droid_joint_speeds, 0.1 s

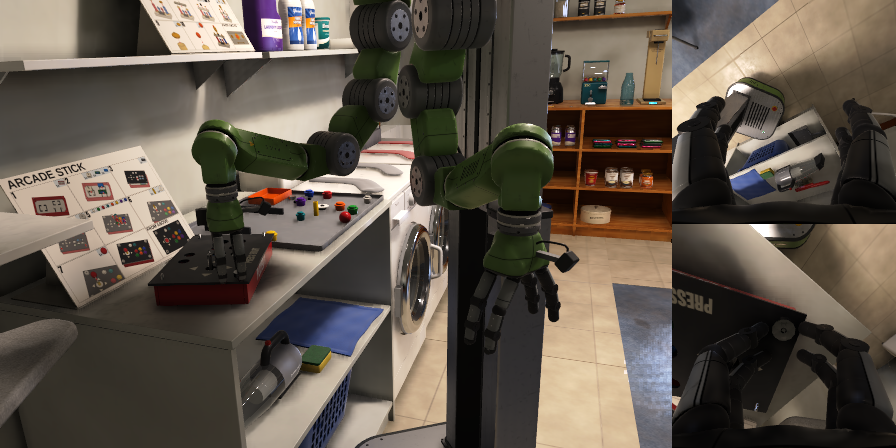R joints -33 16 24 68 126 139 66, 487 61 71, 0 -1 -100, -5 100 -1, 33, tips 19 -24 147, 18 24 146, -18 23 146, -18 -23 147. L joints 89 -40 46 107 118 151 -129, 86 440 75, 0 0 -100, 92 39 0, 126, tips 18 74 147, 18 -74 147, -18 -74 147, -18 74 147. Torso joints 803. Base. Camera 498 1123 477, -20 -93 -29, -97 23 -5

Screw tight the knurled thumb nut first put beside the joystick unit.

[-0.07, -0.13, 0.27, -0.17, 0.10, -0.12, -2.02, 0.74, 0.000, 0.000, 0.000, 0.000, 0.000, 0.000, 0.000, 0.009, 0.000, 0.000, 0.000, 0.000, 0.00, 0.00, 0.00, 0.00, 0.00, 0.00, 0.00, 0.00, 0.000, 0.000, 0.000, 0.000, 0.000, 0.000, 0.000, 0.000, 0.000, 0.000, 0.000, 0.000, 0.000, 0.000, 0.000, 0.00]
